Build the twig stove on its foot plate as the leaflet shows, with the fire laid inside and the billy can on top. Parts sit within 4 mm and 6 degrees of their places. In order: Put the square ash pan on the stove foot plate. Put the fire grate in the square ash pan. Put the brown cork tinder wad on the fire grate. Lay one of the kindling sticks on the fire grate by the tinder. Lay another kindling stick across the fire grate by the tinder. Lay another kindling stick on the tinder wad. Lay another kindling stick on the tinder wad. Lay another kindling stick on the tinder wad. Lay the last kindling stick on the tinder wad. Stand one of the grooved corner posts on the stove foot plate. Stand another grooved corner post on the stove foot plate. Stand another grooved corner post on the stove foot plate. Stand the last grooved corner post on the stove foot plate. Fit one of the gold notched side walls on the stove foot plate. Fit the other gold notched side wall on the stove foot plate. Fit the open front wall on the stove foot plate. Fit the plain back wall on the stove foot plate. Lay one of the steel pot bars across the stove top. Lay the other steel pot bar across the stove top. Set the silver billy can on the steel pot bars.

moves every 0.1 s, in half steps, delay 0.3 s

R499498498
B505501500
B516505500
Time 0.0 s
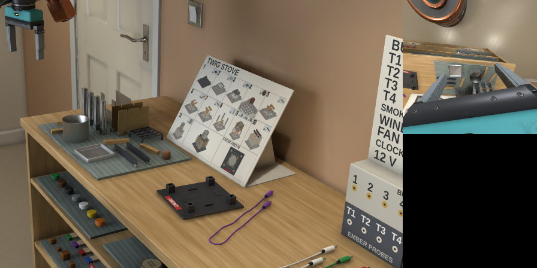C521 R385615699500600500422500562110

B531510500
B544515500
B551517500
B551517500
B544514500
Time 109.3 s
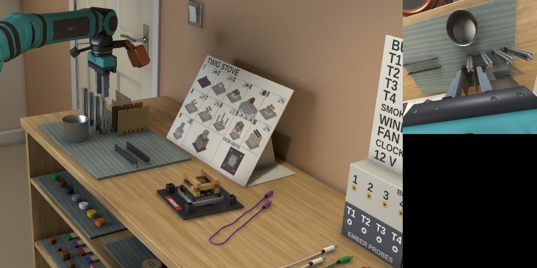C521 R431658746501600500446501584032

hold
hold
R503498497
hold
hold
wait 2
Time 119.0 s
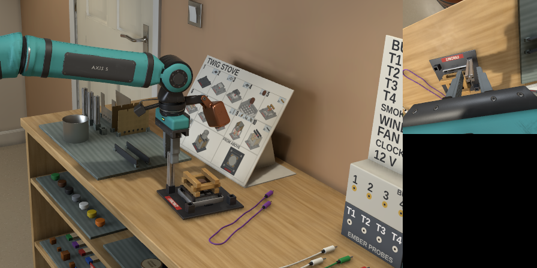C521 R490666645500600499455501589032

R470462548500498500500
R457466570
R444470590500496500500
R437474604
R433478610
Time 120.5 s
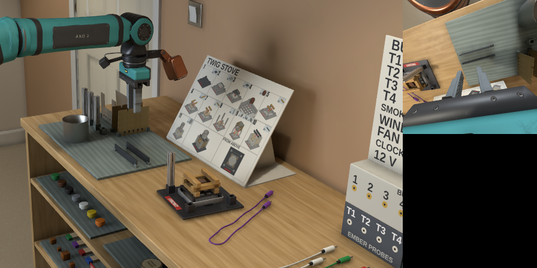C521 R459651697500600499451501587032

R432500616502498501500
R432504616502496501500
R432504616
R432506614
R432508614501498502500
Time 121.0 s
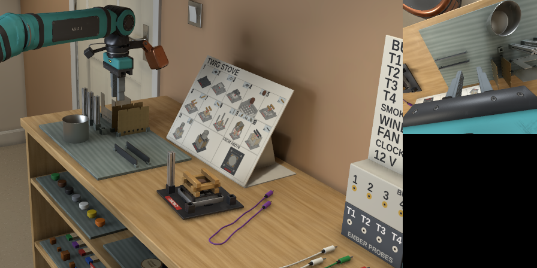C521 R445650721501600499449501586032

R435512609501496502500
R441516601
R451520584
R462524564
R476524540
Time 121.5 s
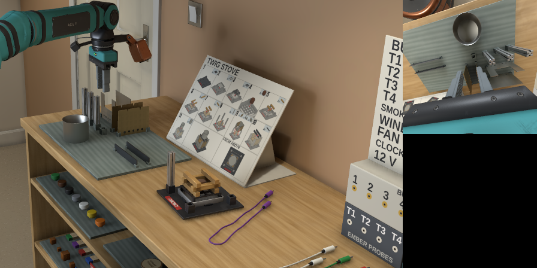C521 R431652745500600499447501585032

R486522518
R495514505
R498506499
hold
hold
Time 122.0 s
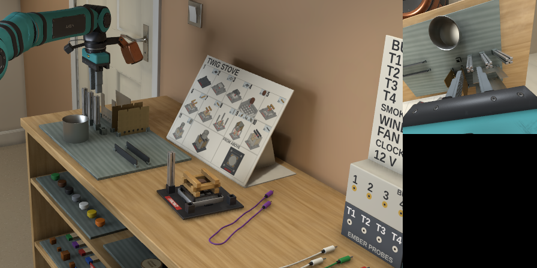C521 R424658756500600499447501585032

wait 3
R503498497
R503498495
hold
R501496496
hold
hold
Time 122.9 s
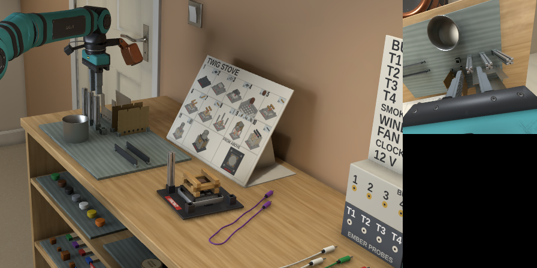C521 R425659756500600500447500585032

R501508498502498499500
R501520498
R499534498
R499540498
R499538498
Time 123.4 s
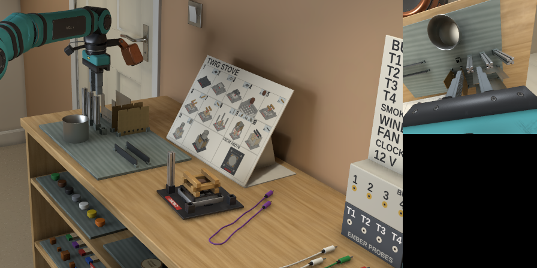C521 R425660756500600500446500584032

R499530498
R499522498
R499514498
hold
hold
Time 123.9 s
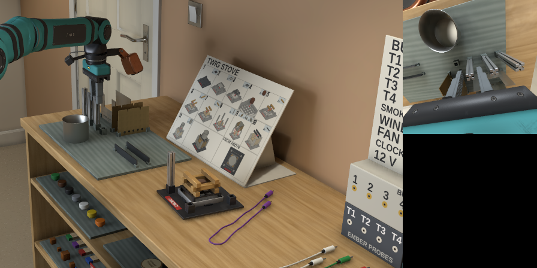C521 R425667756500600500446500584032

hold
R501498498500500500475
hold
hold
hold
hold
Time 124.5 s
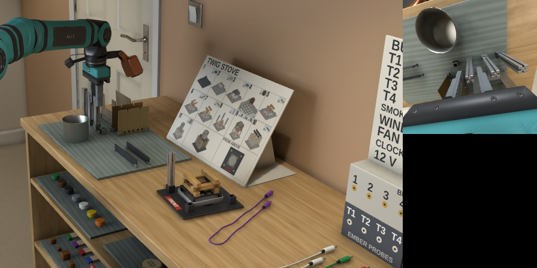C521 R425669756500600500446500584019

hold
R499490498
R499478498
R499462498
R499448496
R501430496
R506416490
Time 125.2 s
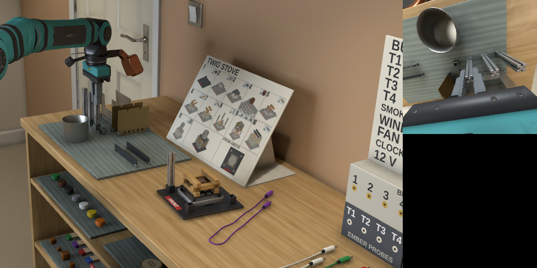C521 R425666756500600500446500584016

R519408478
R536412459
R557424437500502500500
R575438417
R586454406500504500500
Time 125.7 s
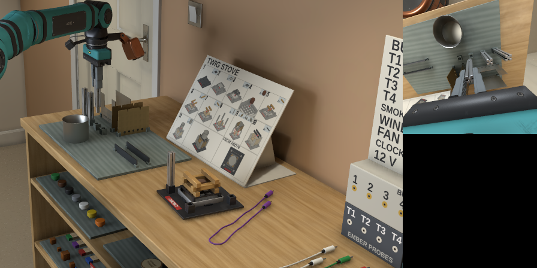C521 R427650753500600500446500584016

R590466398
R592476396499504498500
R594486395
R594492395499504498500
R594496395
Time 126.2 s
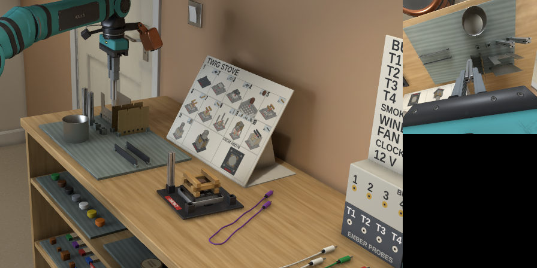C521 R445641735500600501448499585016

R594502395499504498500
R594504395
R594508395498504499500
R594510397
R594514397
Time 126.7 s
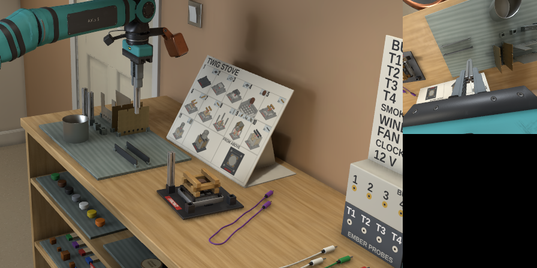C521 R463640715500600501450499586016

R594518397499502498500
R592520398499504498500
R592522398
R592524398499504498500
R592528398
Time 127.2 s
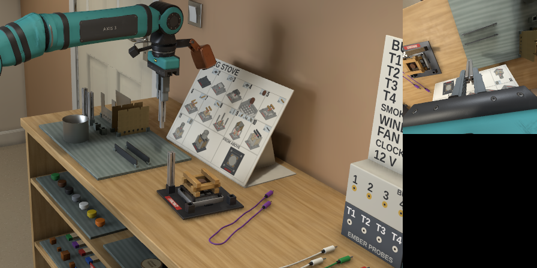C521 R483643694500600501451499587016

R590532398499504498500
R589536401
R583538409
R573540420498502499500
R555540437
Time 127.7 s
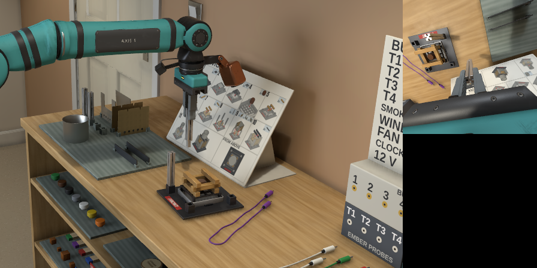C521 R505650671500600501454499589016

R538540456
R520536476
R506528490500500500500
R499516496
hold
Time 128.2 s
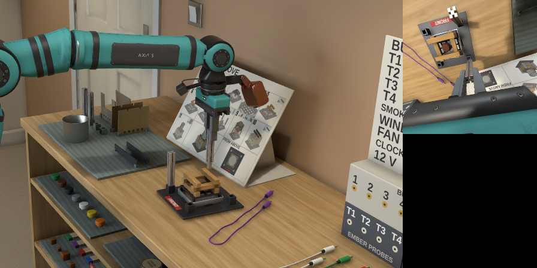C521 R516658659501600500455500589016

R498500501
hold
hold
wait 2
R494496502
hold
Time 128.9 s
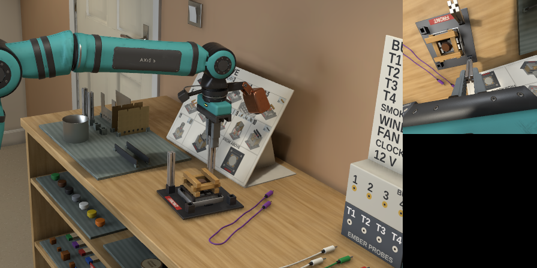C521 R517661658500600500455500589016

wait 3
R498500501
R498504501499502498500
R498508501
R498508499
R498508499
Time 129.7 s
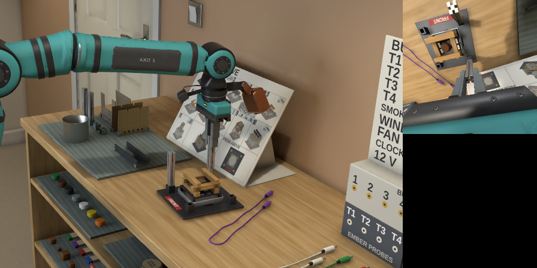C521 R516661658500600500455500589016

R498508499
R496510501
R496510501
R496512501
R498512499
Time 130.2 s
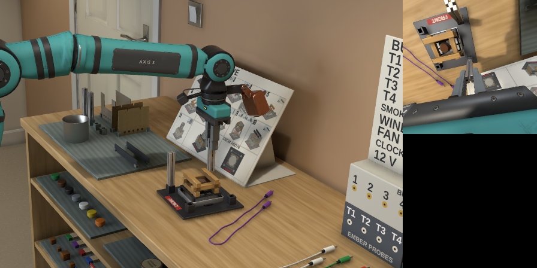C521 R517664658501600500456500590016

R498512499
R498510499
R498510501
R496508501
hold
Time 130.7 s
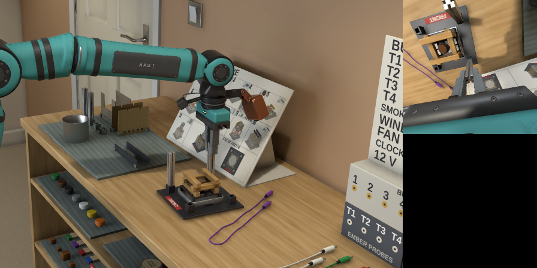C521 R516667658501600500456500590016

hold
R498498499500500500513
hold
hold
hold
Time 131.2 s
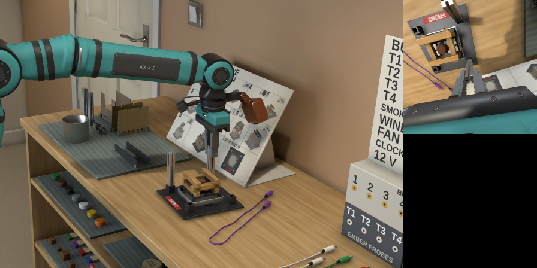C521 R516668658501600500456501590017

R498486501500500500503
R496472501
R496454501
R494446502
R486446510
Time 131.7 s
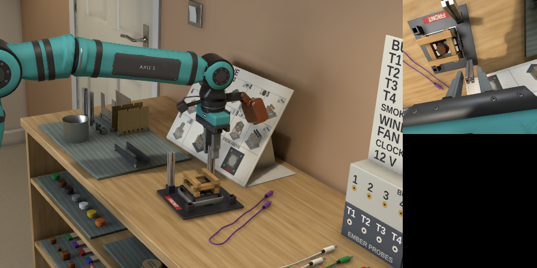C521 R517668658501600500456501590032

R476456525500498500500
R457462547
R438468567
R421472584500498500500
R411476593
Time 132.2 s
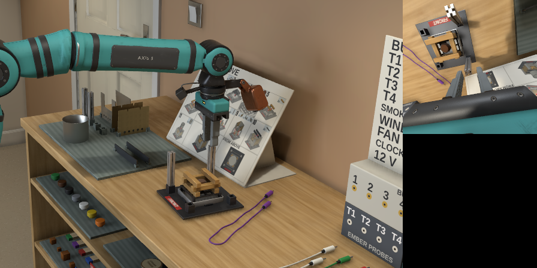C521 R515659660501600500456501590032

R409478598502496501500
R407480600
R406484603502496501500
R406488603
R404490603500496500500
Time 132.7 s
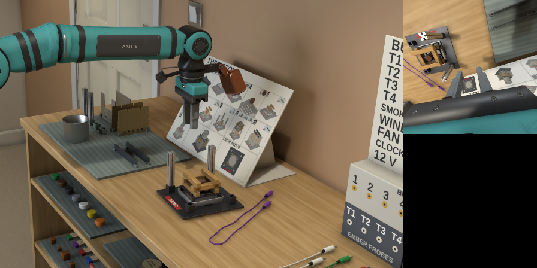C521 R500654677501600499454501589032

R405490601
R405492601
R405492601501498502500
R406494603501496502500
R406496603
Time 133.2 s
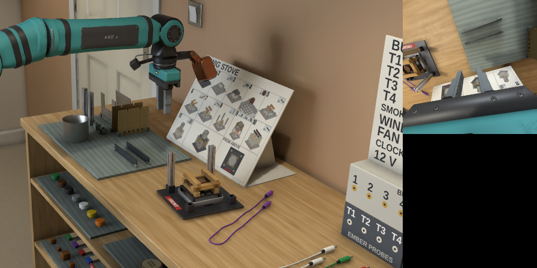C521 R478651700501600499452501588032

R406496603502496501500
R405496601
R407498600502498501500
R408502602501498502500
R408504602501496502500
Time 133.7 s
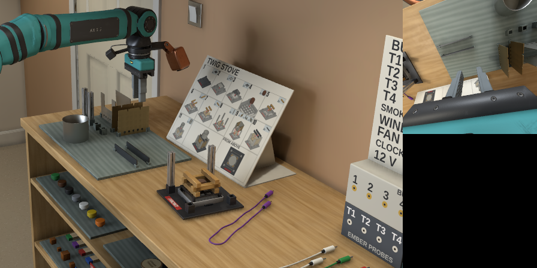C521 R459650722501600499450501586032

R406504603
R405506601
R407508600502498501500
R413512597502496501500
R419516591
